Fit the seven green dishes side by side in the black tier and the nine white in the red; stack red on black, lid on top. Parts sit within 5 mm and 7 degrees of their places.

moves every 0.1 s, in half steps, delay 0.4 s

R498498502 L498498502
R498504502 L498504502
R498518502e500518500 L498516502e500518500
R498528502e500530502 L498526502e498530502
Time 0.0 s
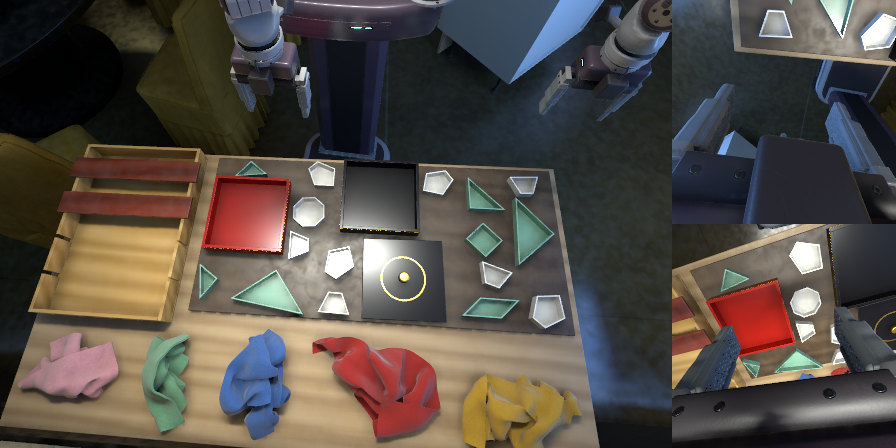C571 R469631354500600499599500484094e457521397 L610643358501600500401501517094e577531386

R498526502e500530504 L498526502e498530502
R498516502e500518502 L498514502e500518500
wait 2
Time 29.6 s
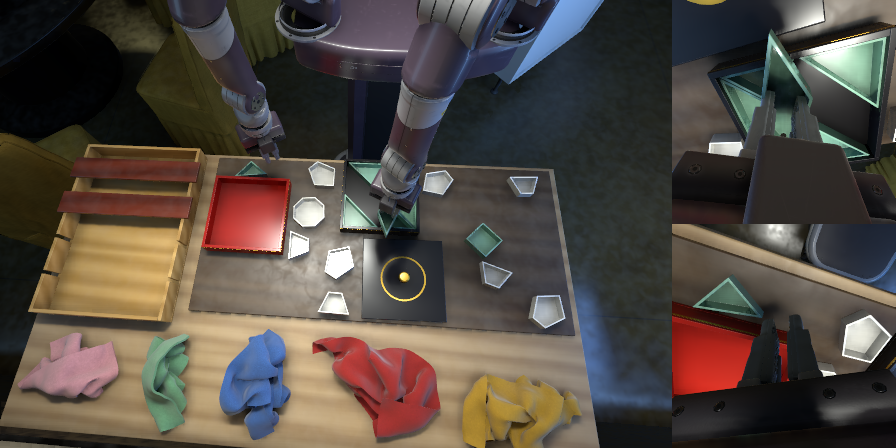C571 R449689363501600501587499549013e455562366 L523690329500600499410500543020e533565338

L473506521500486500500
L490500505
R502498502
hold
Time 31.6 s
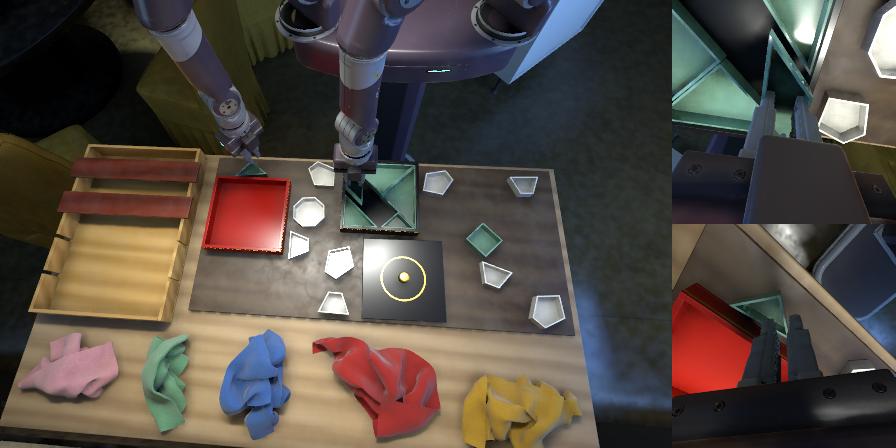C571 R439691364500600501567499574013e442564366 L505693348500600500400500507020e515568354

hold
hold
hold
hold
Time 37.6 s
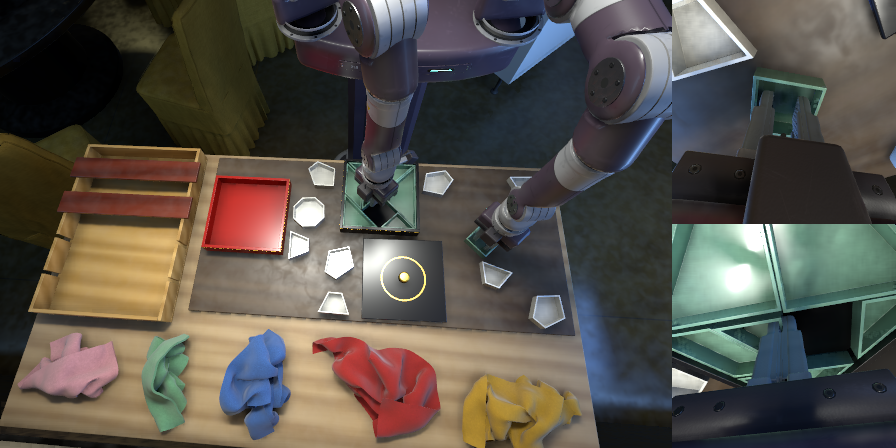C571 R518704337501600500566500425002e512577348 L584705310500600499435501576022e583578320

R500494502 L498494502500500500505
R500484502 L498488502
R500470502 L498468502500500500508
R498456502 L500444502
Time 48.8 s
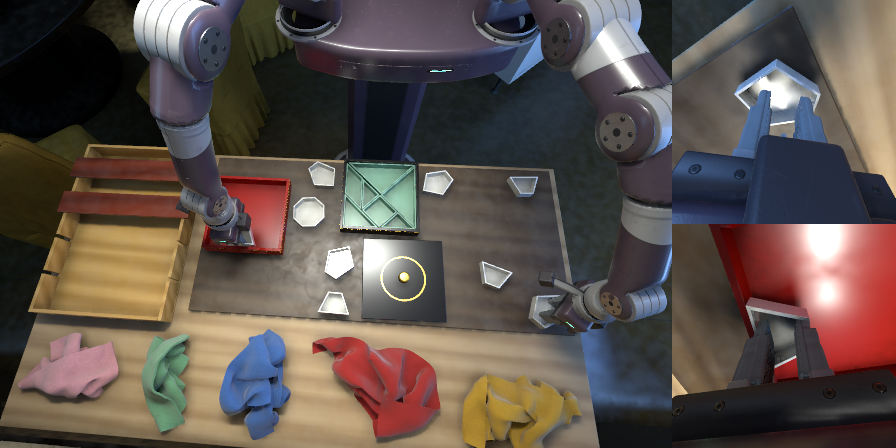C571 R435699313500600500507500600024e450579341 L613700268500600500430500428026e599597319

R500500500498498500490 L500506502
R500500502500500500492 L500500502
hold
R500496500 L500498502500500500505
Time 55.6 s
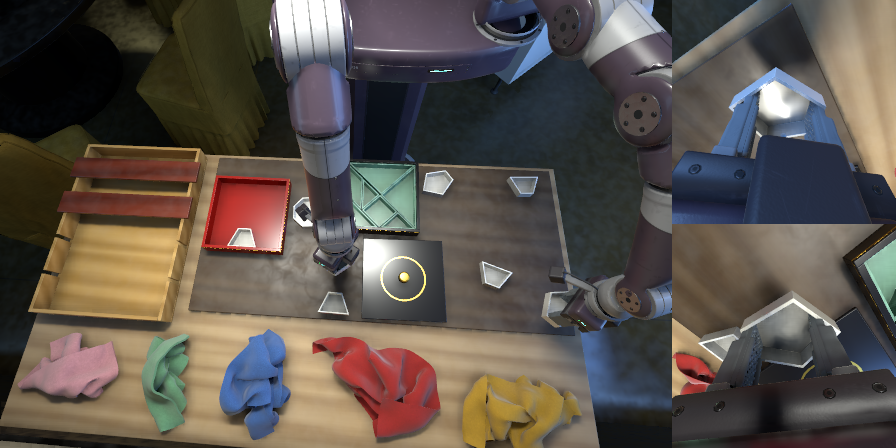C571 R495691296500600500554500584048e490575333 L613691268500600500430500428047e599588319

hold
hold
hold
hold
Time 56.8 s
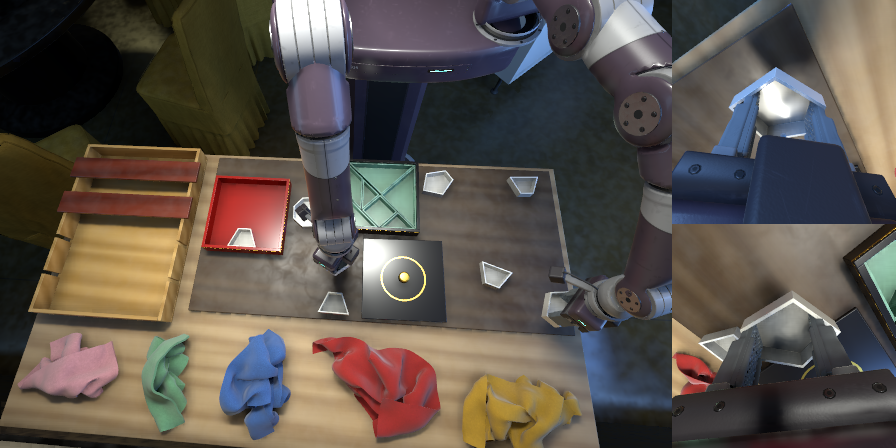C571 R495691296500600500554500584048e490575333 L613691268500600500430500428047e599588319

B500493500
B500492500
B500490500
B500490500
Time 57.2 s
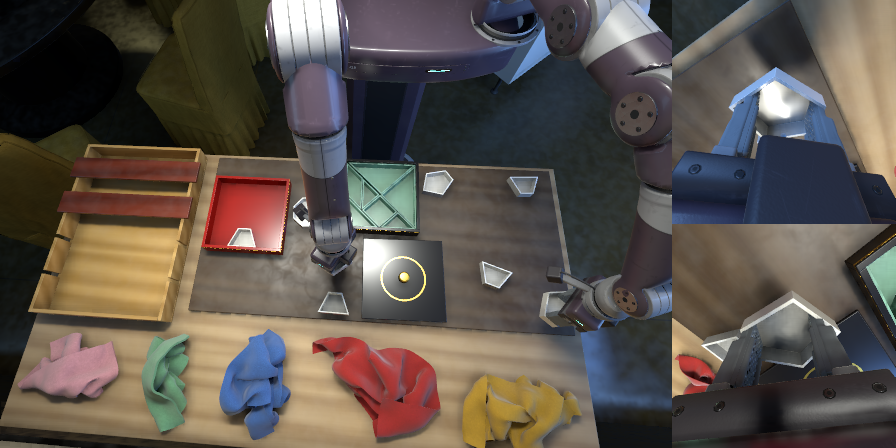C571 R493691296500600500554500584048e489575334 L611691268500600500430500428047e597588319

B501490500
B501490500
B500490500
B500490500
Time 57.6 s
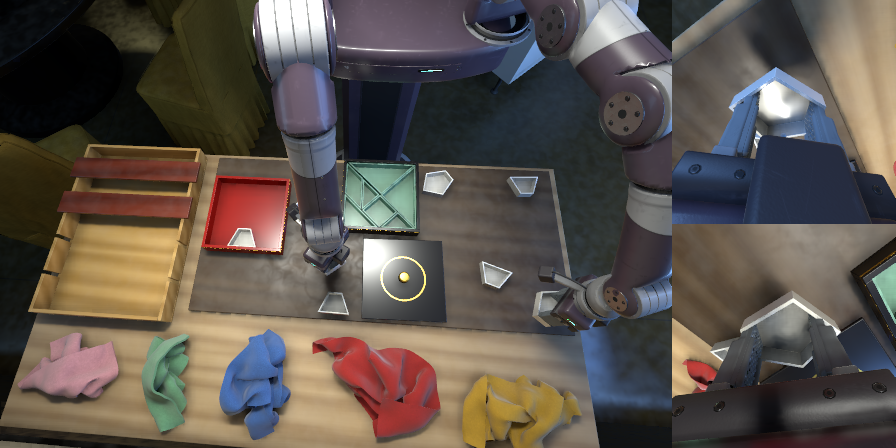C571 R490691297500600500554500584048e486575334 L608691268500600500430500428047e594588319

B500491500
B500492500
B500493500
B500494500
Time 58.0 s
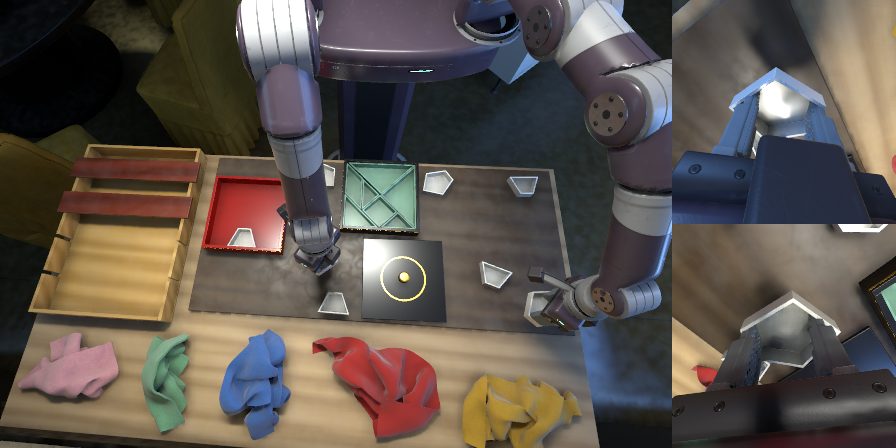C571 R485691297500600500554500584048e481575334 L603691268500600500430500428047e589588320

B500495500
hold
B500499500
B500499500
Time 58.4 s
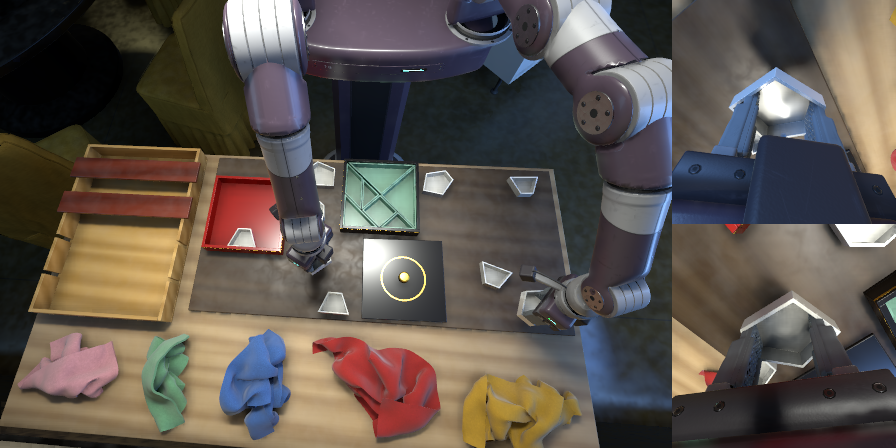C571 R482691297500600500554500584048e478575334 L600691269500600500430500428048e586588320

B500498500
B500497500
B500495500
B500493500
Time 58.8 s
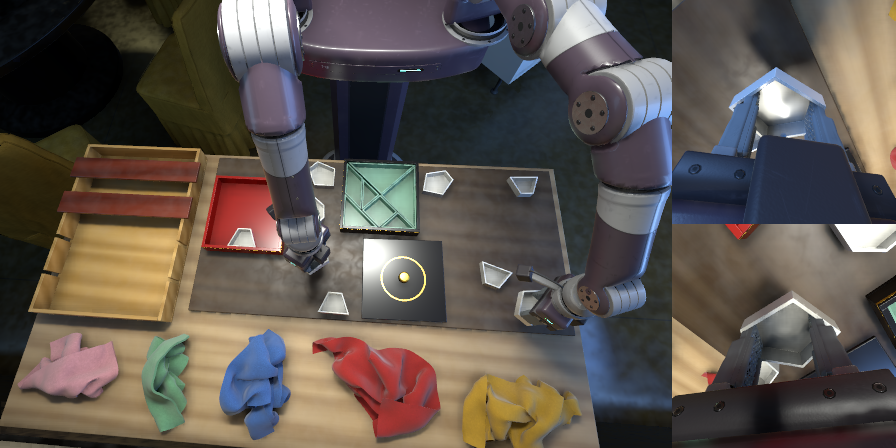C571 R480691297500600500554500584048e476575334 L599691269500600500430500428048e584588320

B500492500
B500492499
B500491499
B500490500
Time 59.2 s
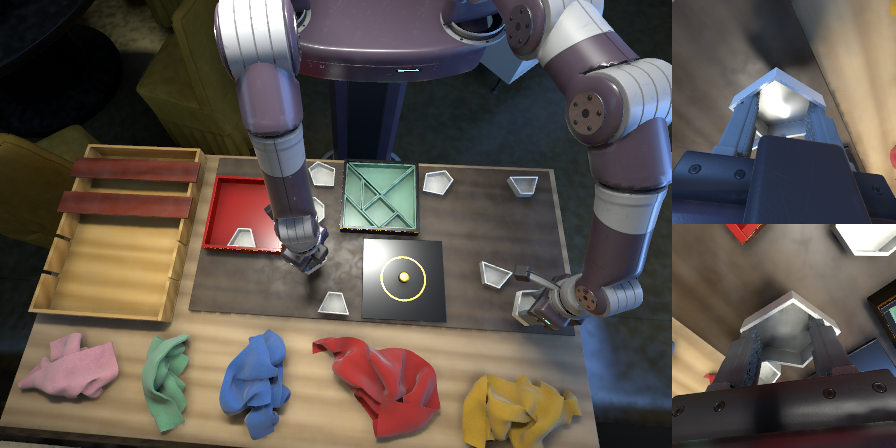C571 R479691297500600500554500584048e475575334 L597691269500600500430500428048e583588320

B501490500
B501490500
B500490500
B500490500
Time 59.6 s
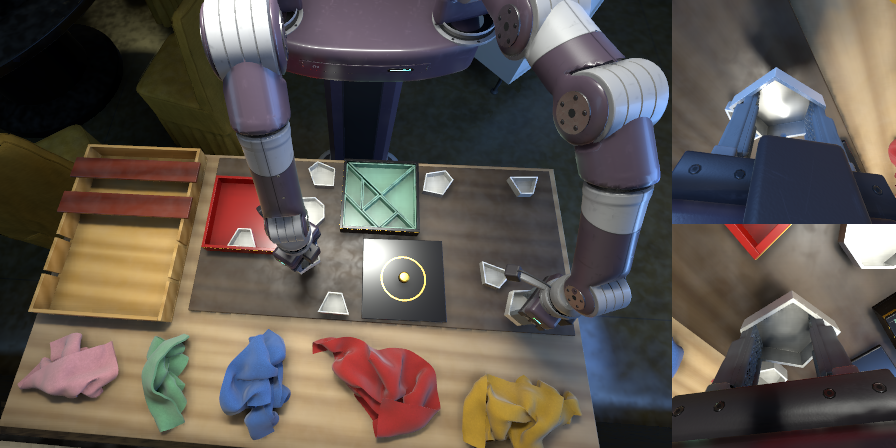C571 R475691297500600500555500584048e471575335 L593691269500600500430500428048e579588320

B500491500
B500492500
B500493500
B500494500
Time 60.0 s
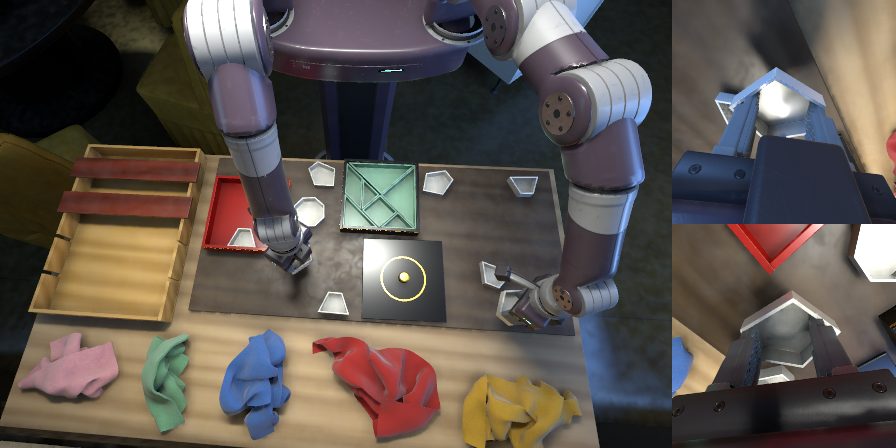C571 R470691297500600500554500584048e466575335 L588691269500600500430500428048e574588320

B500496500
B500497500
hold
hold
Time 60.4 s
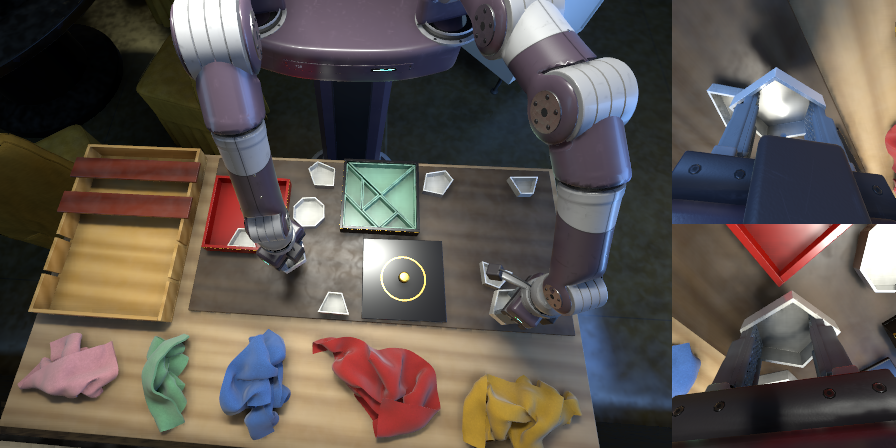C571 R467691298500600500554500584048e463575335 L585691269500600500430500428048e571588320

B500499500
B500496500
B500495500
B500494500
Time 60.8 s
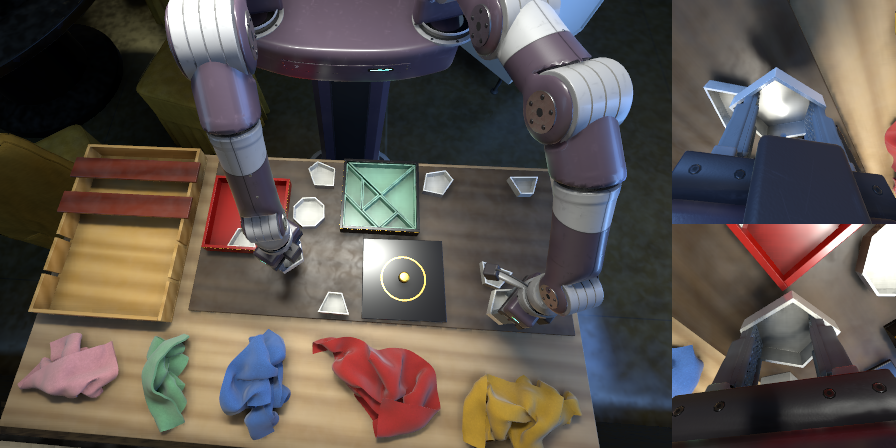C571 R466691298500600500554500584048e462575335 L584691269500600500430500428048e570588320

B500492500
B500491500
B500491500
B501490500
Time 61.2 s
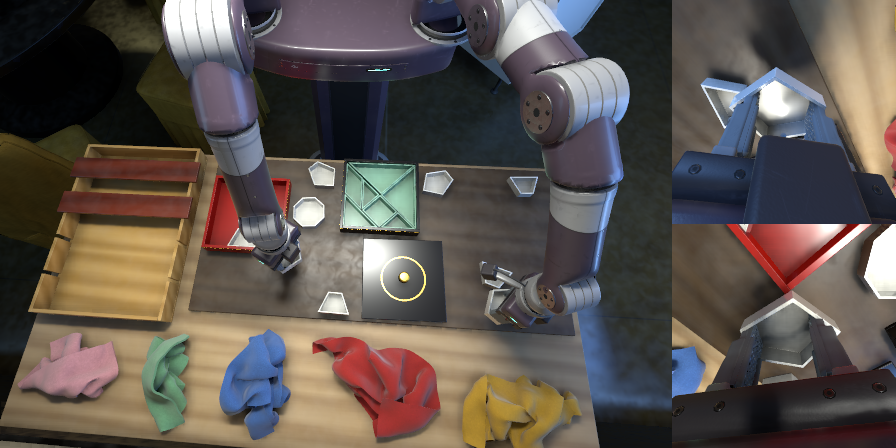C571 R464691298500600500554500584048e460575335 L583691269500600500430500428048e569588321

B501490500
B500490500
B500490500
B500490500
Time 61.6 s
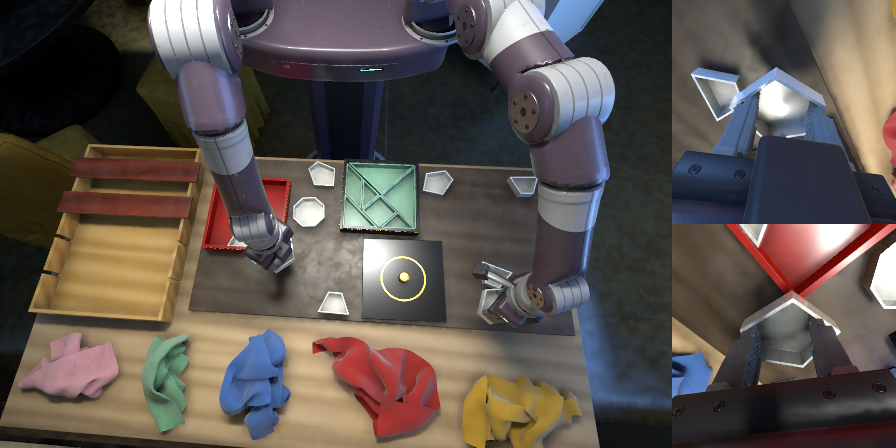C571 R461691298500600500555500584048e457575335 L579691270500600500430500428048e565588321

B500491500
B500492500
B500493500
B500494500
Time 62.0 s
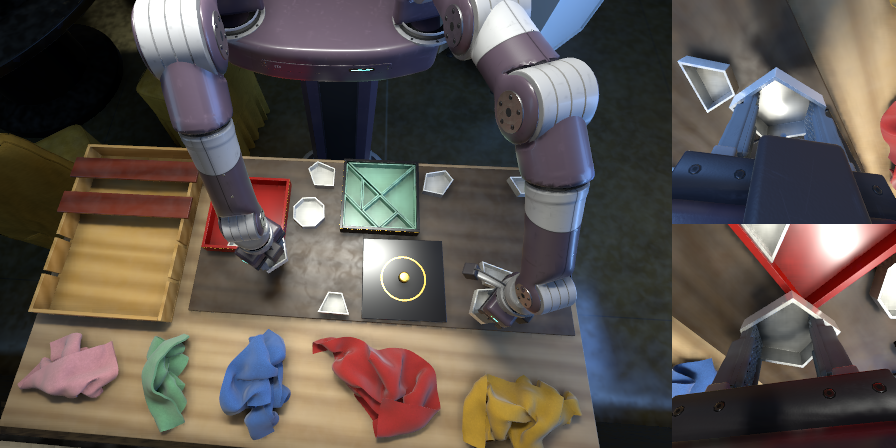C571 R456691298500600500554500584048e452575335 L574691270500600500430500428048e560588321

B500496500
B500497500
hold
hold
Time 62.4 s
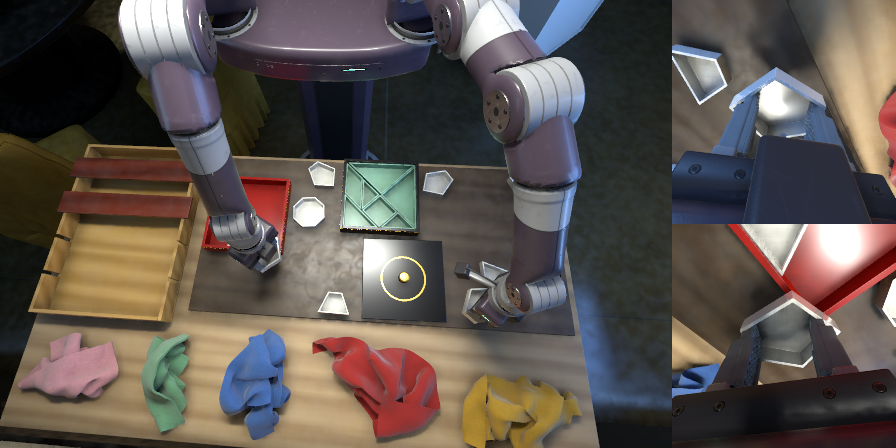C571 R453691298500600500554500584048e449575336 L571691270500600500430500428048e557588321

B500498500
B500496500
B500495500
B500494499
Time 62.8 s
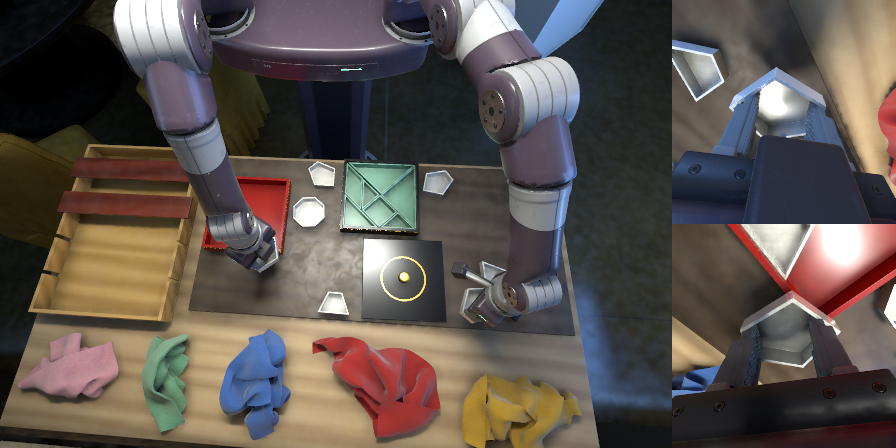C571 R452691298500600500554500584048e447575336 L570691270500600500430500428048e555588321

B500492500
B500491500
B500491500
B501490500
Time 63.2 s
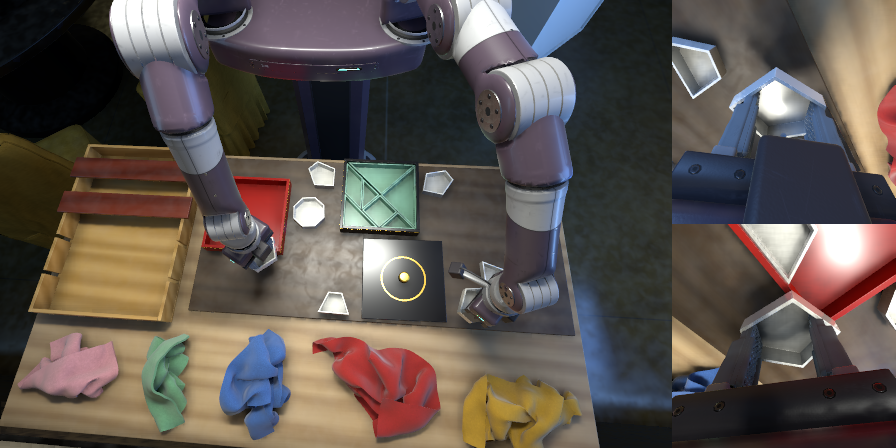C571 R450691299500600500555500584048e446575336 L568691270500600500430500428048e554588321

B501490500
B500490500
B500490500
B500490500
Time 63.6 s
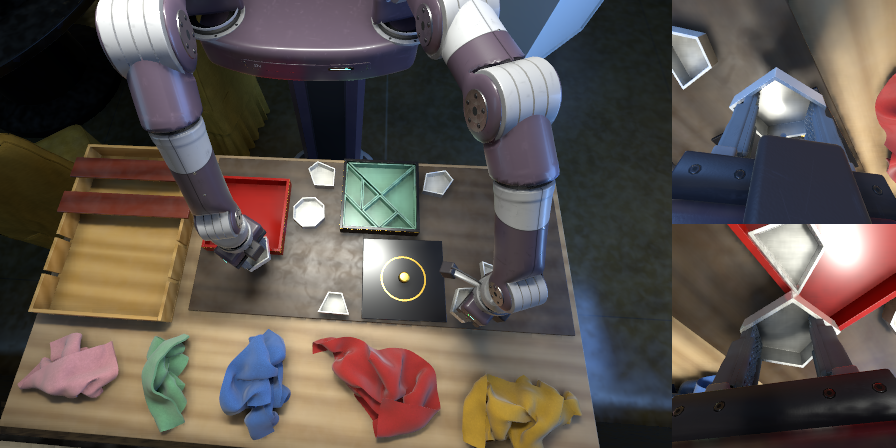C571 R446691299500600500555500584048e441575336 L564691270500600500430500428048e549588321

B500491500
B500492500
B500494500
B500495500
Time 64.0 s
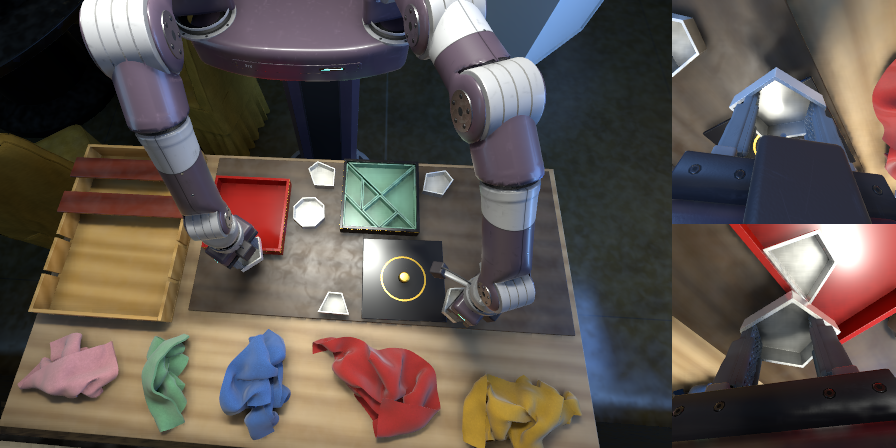C571 R442691299500600500555500584048e438575336 L560691270500600500430500428048e546588322

B500496500
hold
B500499500
B500497500
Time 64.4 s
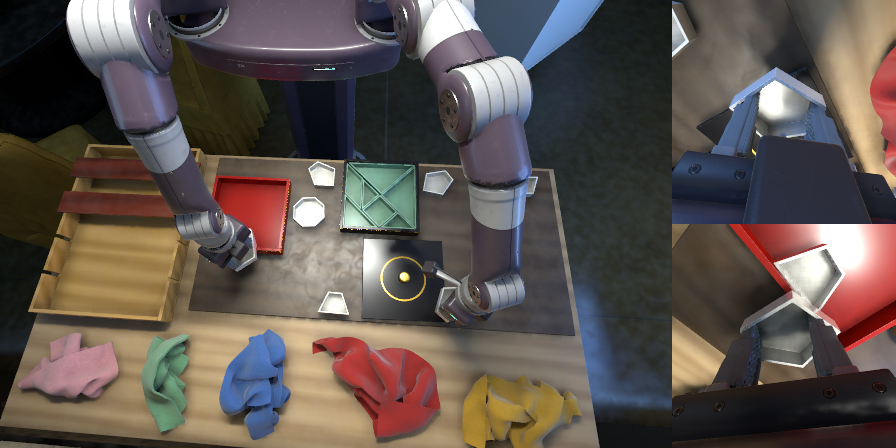C571 R438691299500600500555500584048e434575336 L556691271500600500430500428048e543588322

B500495500
B500495500
hold
hold
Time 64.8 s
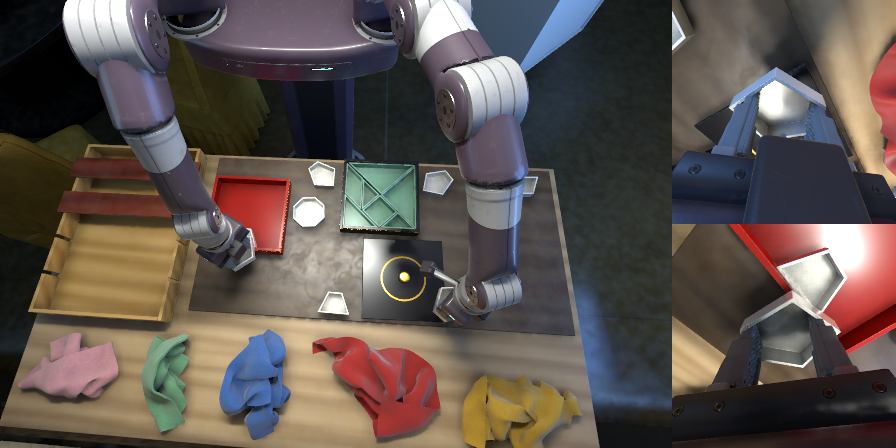C571 R437691299500600500555500584048e433575336 L556691271500600500430500428048e541588322

hold
hold
hold
hold
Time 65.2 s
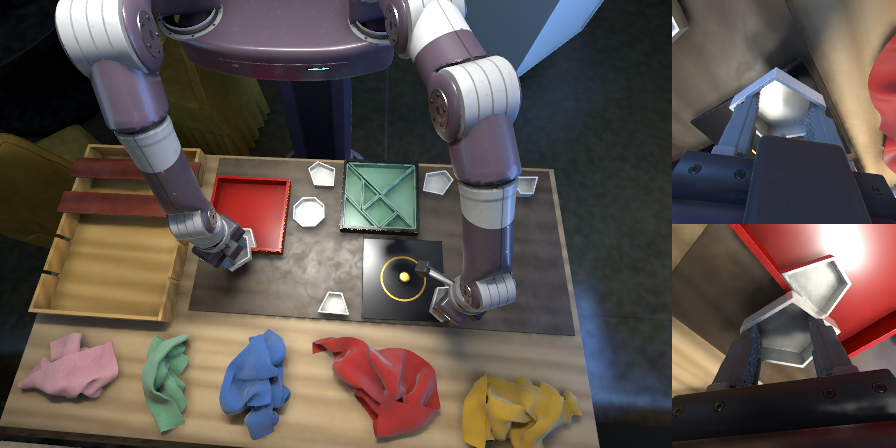C571 R435691299500600500555500584048e432575337 L553690271500600500430500428048e540588322

hold
hold
hold
hold
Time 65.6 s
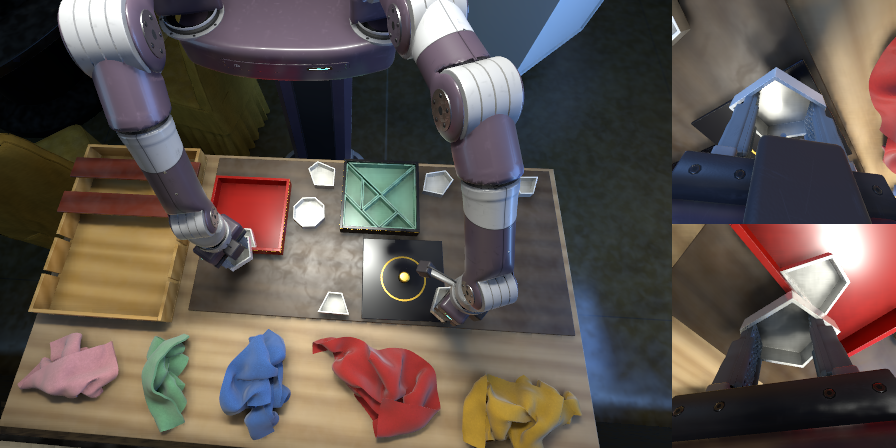C571 R436691299500600500555500584048e432575337 L554691271500600500430500428048e540588322

hold
hold
hold
hold
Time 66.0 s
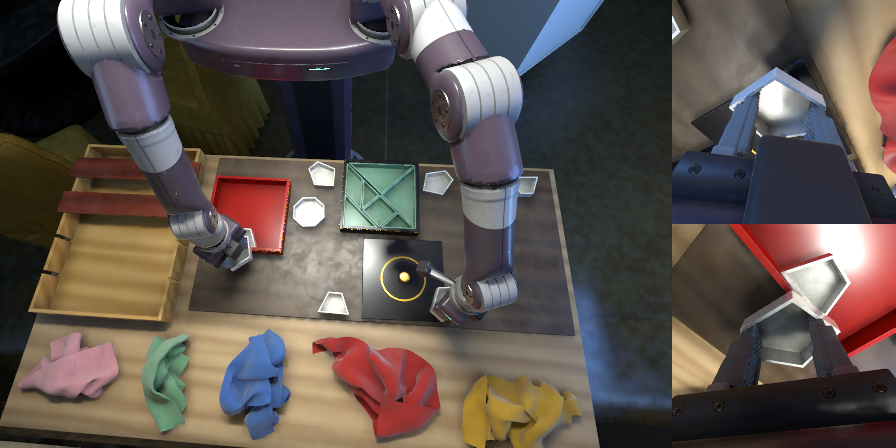C571 R436691299500600500555500584048e432575337 L554691271500600500430500428048e540588322

hold
hold
hold
hold
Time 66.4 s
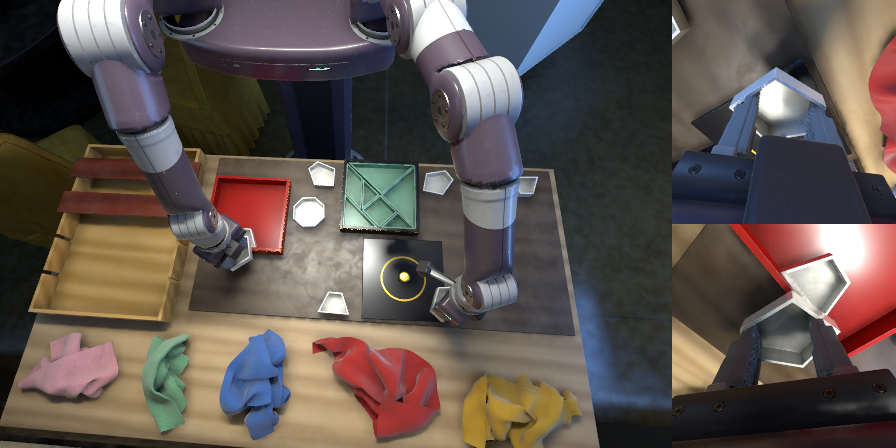C571 R436691299500600500555500584048e432575337 L554691271500600500430500428048e540588322

hold
R485492519500486500500 L475492513500510500500
R466486538500470500500 L449488523498524500500
R443490561498452500500 L414488539498538500500
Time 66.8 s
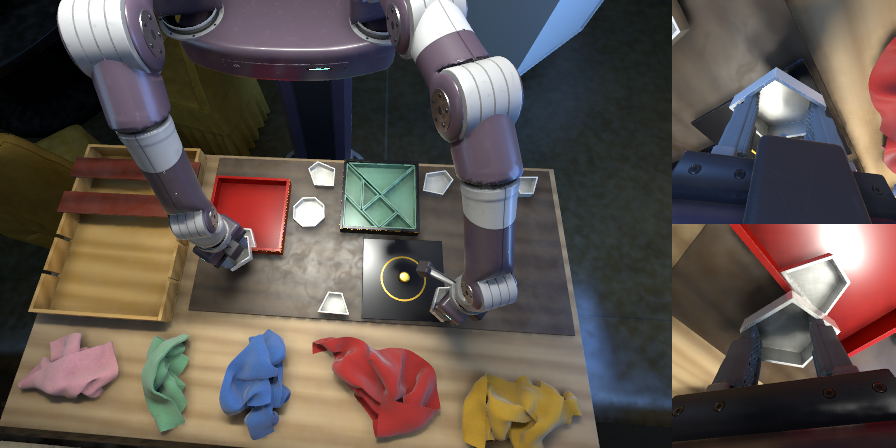C571 R436691299500600500555500584048e432575337 L554691271500600500430500428048e540588322

R428496580500438500500 L387492550500550500500
R421498588500432500500 L377494555502554498500
R421498588500430500500 L377496555502556500500
R421498588502430500500 L379498556502556500500
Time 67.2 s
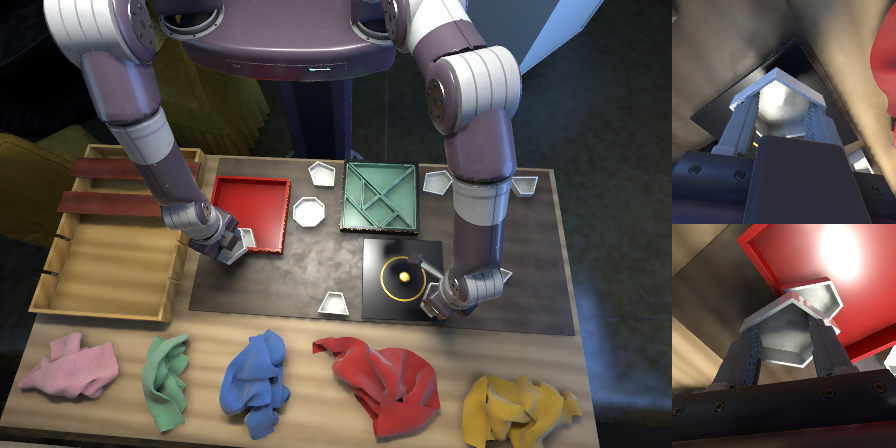C571 R431690304500600499541501591048e430572338 L547690274500600499422499437048e537583322

R423500588502430502500 L379500554500556500500
R423504590502428502500e432496532 L377498553502556502500
R425508586502432500500e430502536 L377498555502556502500
R442510565500448500500e444510533 L379498556502556502500
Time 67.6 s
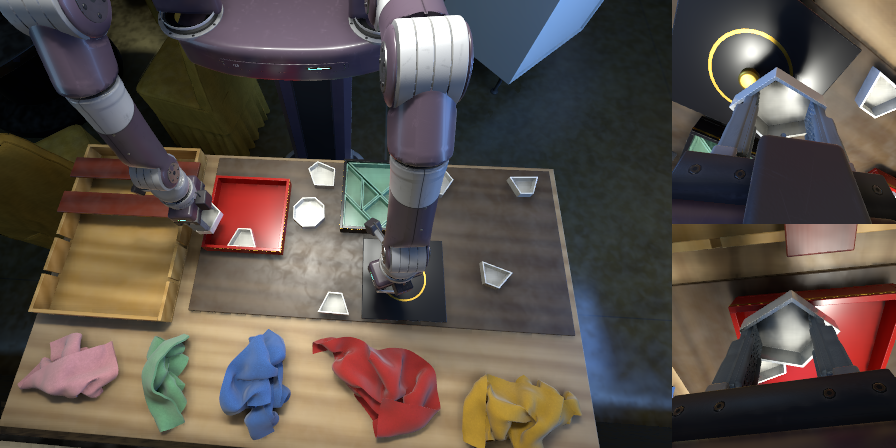C571 R414690323500600499490501600048e418566343 L520689285501600499404501474048e522573322

R462512542500466500500 L379500554502556502500
R481506519502482500500 L379500552502556502500
L379500554502554502500
R500498500500500502500 L379502554500554500500
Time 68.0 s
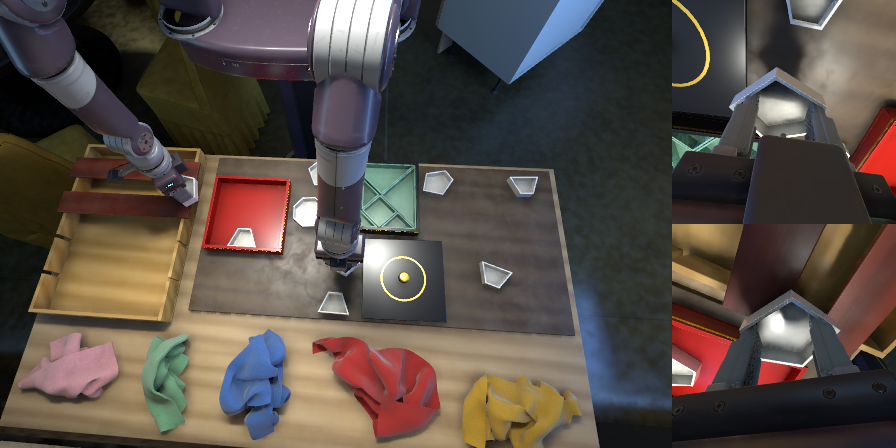C571 R398691342500600499443500582048e403564350 L494689297501600499401501515048e503569325

L385508552500554500500
L410512543502542502500
L440514527502528502500
L471508512500514502500
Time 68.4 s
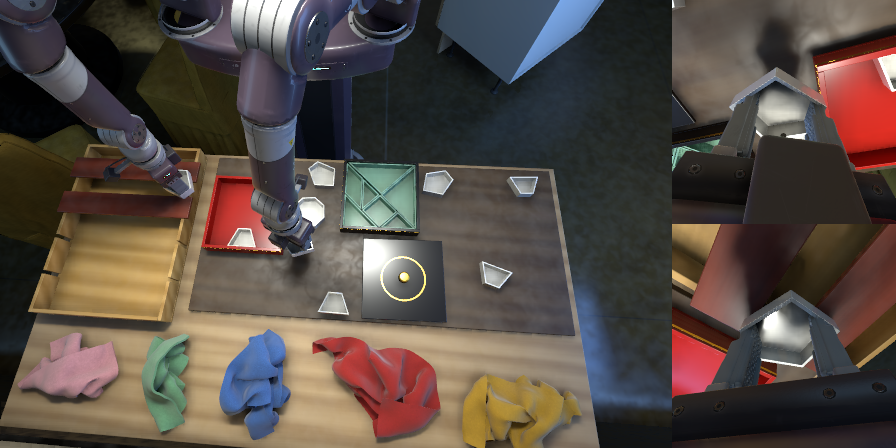C571 R394693345500600500434500575049e398566353 L467689308501600499416501554048e483569333

L492502506500504502500
hold
hold
hold
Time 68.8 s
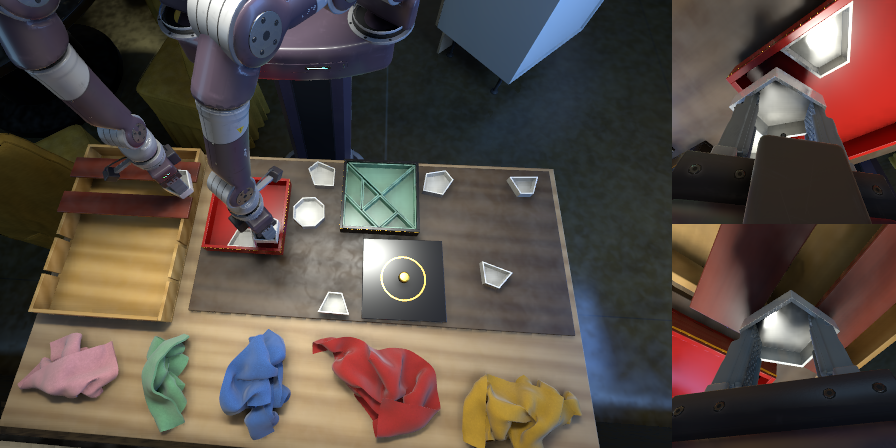C571 R394693345500600500434500575049e399566355 L450692316501600499434501575048e470573340

L502498500
L504498498
R504496500 L504498498
L504498500
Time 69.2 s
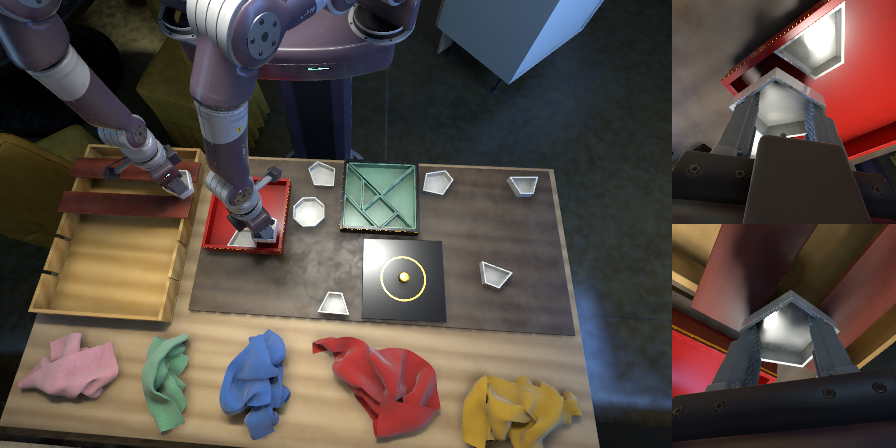C571 R394693345500600500434500575049e399567354 L449692316500600499434501576048e469573341

hold
hold
hold
R502492502 L502504500500502502500
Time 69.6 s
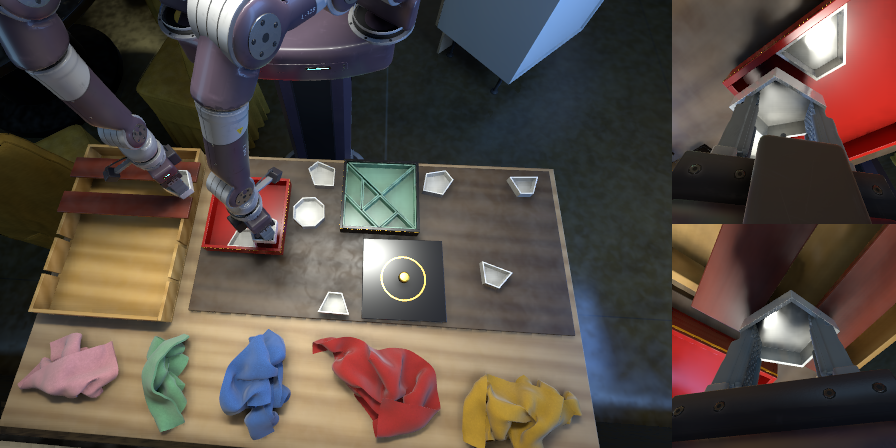C571 R394693345500600500434500575049e399566354 L449692316500600499434501575048e469573340

R502488502 L502512500500504502500
R502490502498500500500 L502520502
L502524502
R502498502 L502524500
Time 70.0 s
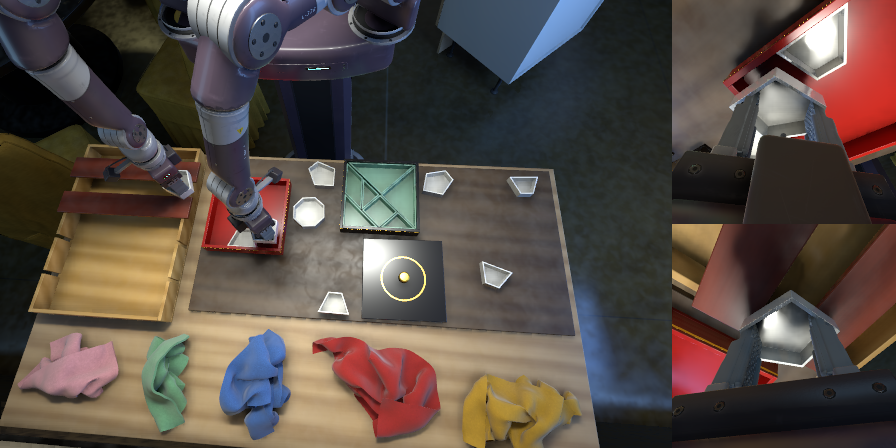C571 R394693345500600500434500575049e399566354 L449692316500600499435501576048e469573340

L502524496
L504520494
L504516494
L504510498
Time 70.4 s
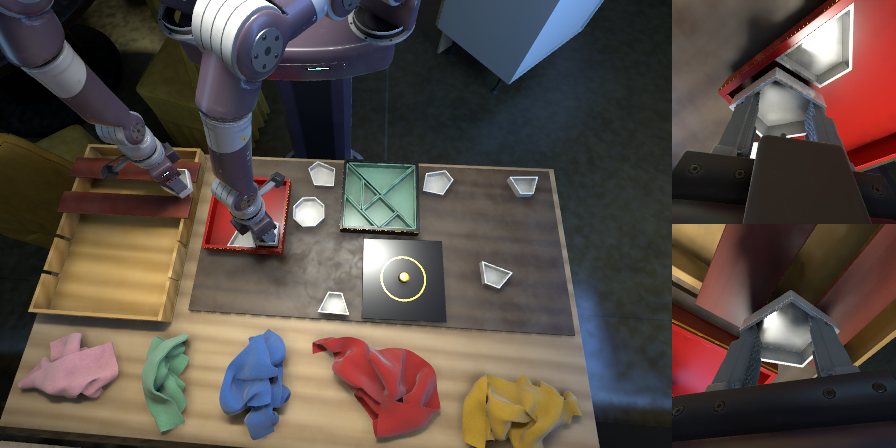C571 R394691345500600499434501575049e399565354 L449697315500600500436500577048e469577339

L502506500500500500490
L502502502500500500490
L502498502500500500489
L502498502
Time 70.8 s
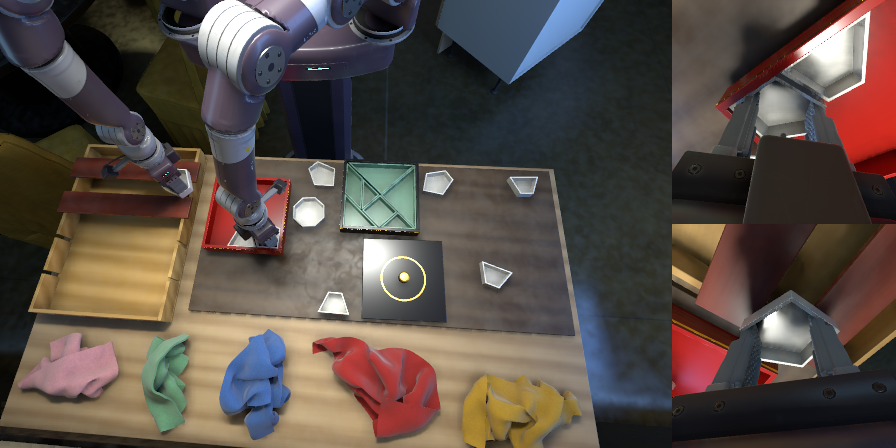C571 R394691345500600499434501575049e399565354 L450702314500600500436500577048e469582338

hold
hold
hold
hold
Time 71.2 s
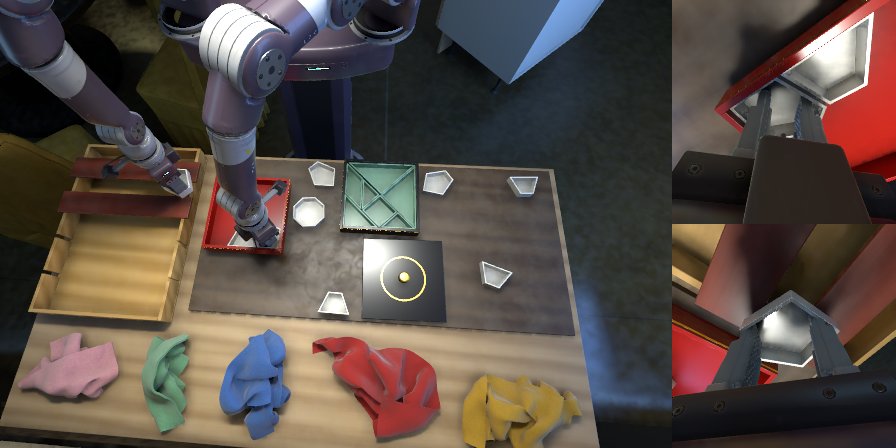C571 R394691345500600499434501575049e399565354 L450703314500600500436500577027e469583338

hold
hold
L502496502
L502488502
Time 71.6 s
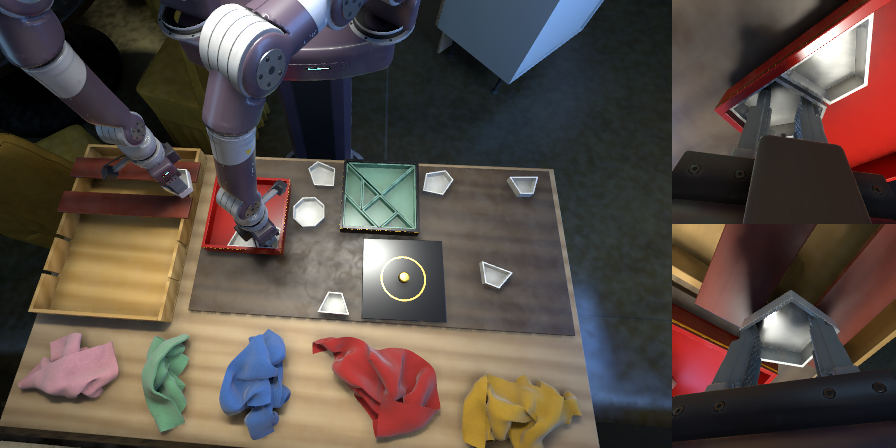C571 R394691345500600499434501575049e399565354 L450703314500600500436500577027e469583338

L502476502
L502462502
L504450498500502500480
L517444487500508500500
